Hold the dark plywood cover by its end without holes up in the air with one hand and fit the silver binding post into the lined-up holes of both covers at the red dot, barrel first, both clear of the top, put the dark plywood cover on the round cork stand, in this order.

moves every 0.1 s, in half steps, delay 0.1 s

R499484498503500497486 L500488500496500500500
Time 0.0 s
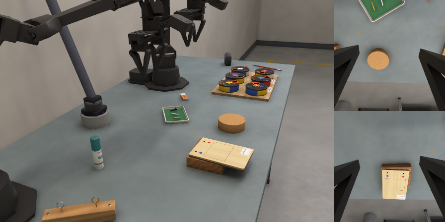C524 R485558442499600499542501591066 L518552497500600501543499590066

R508492493501502497500
R519508484500506500500
R540530467500510500500
R564554451499516498500
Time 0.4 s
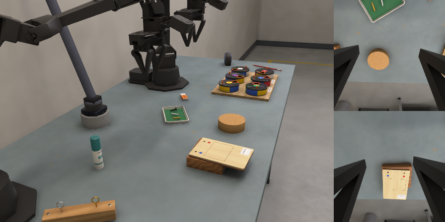C524 R486559441498600499543502590052 L518552497499600501543499590066

R578564437501520493500
R582560431504522483500
R579562434507518475500
R576572442510514470500
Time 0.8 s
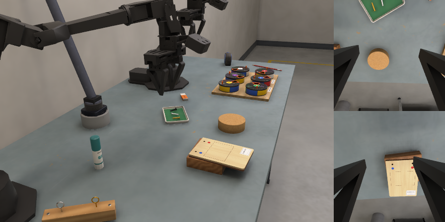C524 R498571431501600499553500585052 L518552497499600501543499590066

R564582451509510468500
R553588460508506471500
R536578471504504479500
R523554482
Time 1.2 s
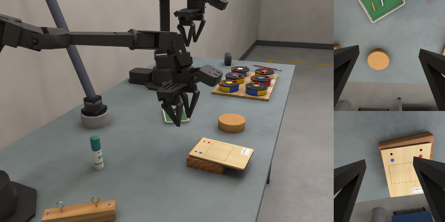C524 R508589423513599502557491582052 L518552497499600501543499590066

R512528493501500493500
R507512497
hold
R504496499
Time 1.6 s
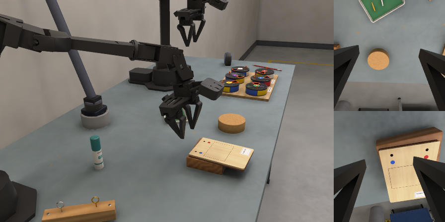C524 R510595422517599502557488581052 L518552497499600501543499590066

hold
R514498497503500497500
R531502496507500495500
R546512492509502494500
R558518488510504494500
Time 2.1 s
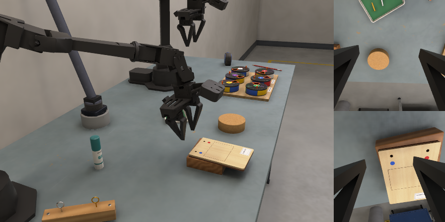C524 R510596422516599503557488582052 L518552497499600501543499590066

R551530486509504494500
R532542489
R518540497503502497500
R506532504
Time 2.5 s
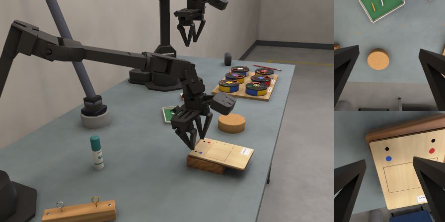C524 R517603419517598506558485580052 L518552497499600501543499590066

R499528507
R495528509
R495524509
hold
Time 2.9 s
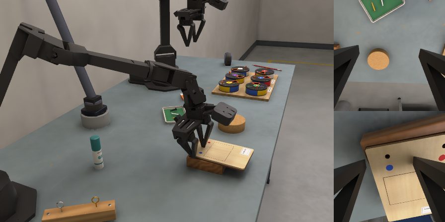C524 R517608419518598507558484580051 L518552497499600501543499590066

hold
R492516507499500503492
hold
hold
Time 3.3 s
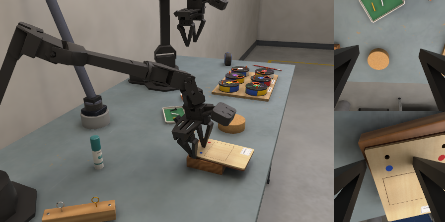C524 R518608420520598507559482579048 L518552497499600501543499590066

hold
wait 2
R500496504500498500510
R505476502500498496504 L500490500
R506462500502498495500 L494500502499504498500
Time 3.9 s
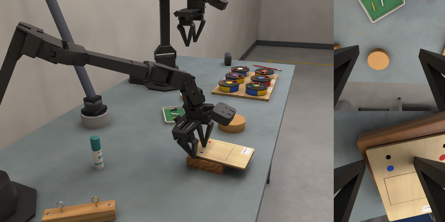C524 R518608420520598507559482579055 L518552497499600501543499590066

R507448495503498492511 L486516501504512499495
R509428490512496491500 L467534504506534498500
R515408483523494488500 L453548506509560494500
R520402475539490489500 L446554504507586491500
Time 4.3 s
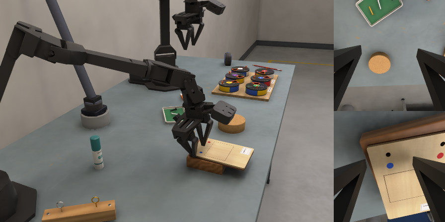C524 R517606419519598510557481580051 L516556498500600505552496585061

R523408465548488491500 L448554504504606488495
R524424458556486490500 L456548503500618485500
R526436457558488490500 L465544503500622485500
R527448459561490484500 L471540503500622483500
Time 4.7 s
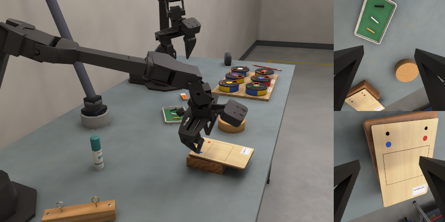C524 R520598414519592535549460578066 L508567498509599508591488539056

R527458461560492483500 L475538501501622482496
R526468462559494476500 L476538499503622481500
R527478459557498475500 L476538499507622480497
R526482457555502471500 L478538498509622479500
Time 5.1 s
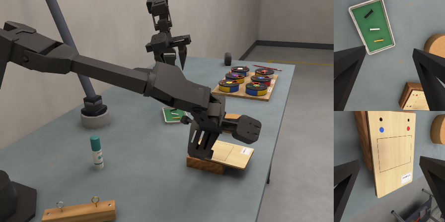C524 R524593407525574563538433564066 L503577498521598501593480469049

R526484457554508468500 L481538497512622480500
R524488458551512465500 L483546496517620478500
R524492458544518465500 L487554494522618478495
R521500461538520470500 L488556496523612478500
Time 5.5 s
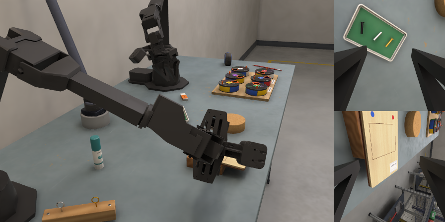C524 R528593400538548579524412542066 L500586498530595493547479414045

R519506467531520475500 L490558496524600480500
R514512475522516485500 L490560497524582484500
R509514484516512491500 L492558497523564487496
R505508491 L495548498518542491500
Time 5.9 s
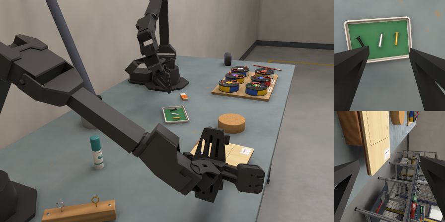C524 R530595394551530581516405526066 L498595497535593489492491401040

L497536497512522493500
L497520499506510498500
hold
L499502498
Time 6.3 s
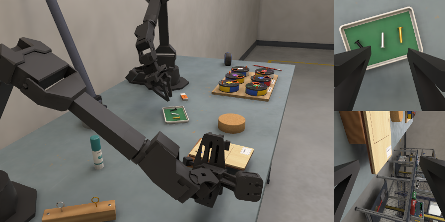C524 R531597394552528580516404523066 L498601497536593491479499402040

hold
R504490500 L499502498500502500481
R517494504500500496500 L503510501500500500500
R532500509 L506522504500496500500
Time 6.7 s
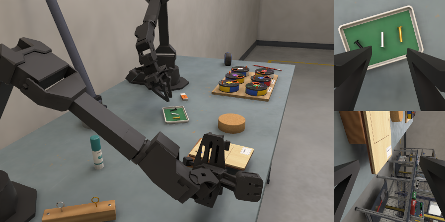C524 R531597394552528580516404523066 L498602497536593491478499402034

R546504518 L509536505500494500500
R554508528502500495500 L511548506499492498500
R553506541 L511552506499494498500
R549502547 L509552507
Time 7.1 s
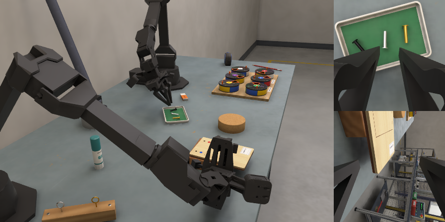C524 R536601396552528581516404523066 L499608498537593493482499402021

R543492549 L508544503500498500500
R537486543 L505536502
R530482531 L504524500
R523482521 L503516501
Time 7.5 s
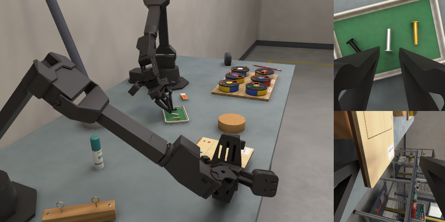C524 R542603404552527581516404522066 L500615499537593494483500401021

hold
hold
L504500499
hold
R509478501500500496487
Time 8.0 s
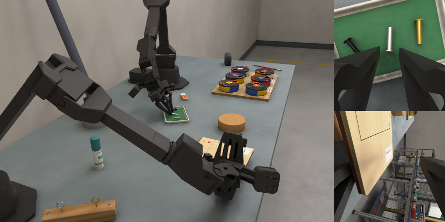C524 R543603406552527581516404522066 L500617500537593494483500401021

R508472499 L506498498497498499500
R506464498501500493479 L507498497497498499494
R504458499
R503454497501500491482 L506500498498498501500
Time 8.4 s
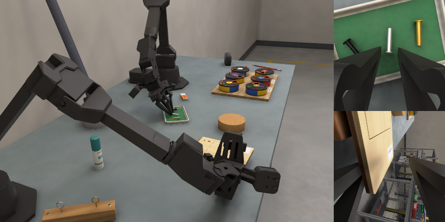C524 R543603406552528581516404522040 L500617499537593493484500401015

R503452497
R503450497500500489482 L504500499
R503448497
hold
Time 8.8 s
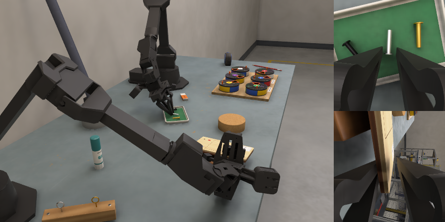C524 R543603405552528581516404522012 L500617499537593493484499401015

hold
R506450498503500490487 L502498499500500500485
hold
R506452498
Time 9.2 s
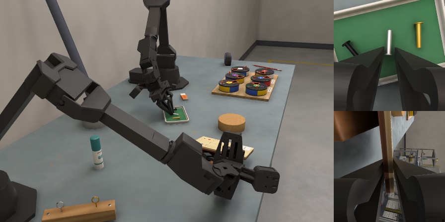C524 R543602405552527581516404522007 L500617499537593493484499401009

L502498499
hold
hold
hold
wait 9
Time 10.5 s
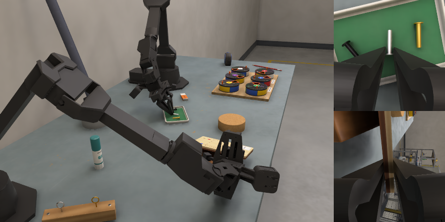C524 R543602405552527581516404522006 L500617499537593493484500401009

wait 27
L502498499
hold
hold
hold
hold
hold
hold
L502496499
R505446496500502489500 L501484497494500500500
R503436497499502487500 L502468495490500502500
R498412501499502486500 L503450492484500502500
R494392507495504487500 L506430489478498504500
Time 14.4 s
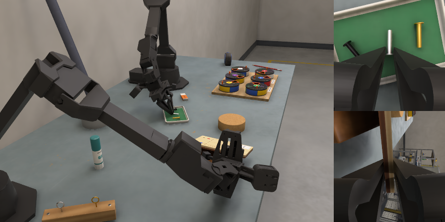C524 R542601405552527581515404522006 L501616499537593493484499401009

R483384516488514498500 L509412486473494507500
R474388527483524511500 L515398483469488508500
R466404533480536521500 L518384475461478511500
R464420534481542523500 L524378469458468514500
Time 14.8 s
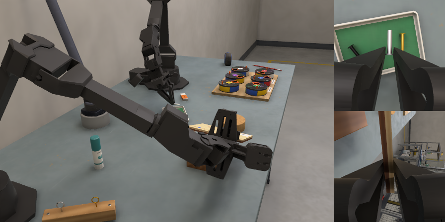C524 R540589407557534574523406526006 L502605498534592482487486402009

R464436527482548520500 L527376461455456522500
R465446520485554517500 L534378456453448527500
R466452518487558510500 L538384455454440531500
R466456518490560502500 L541392451458436534500
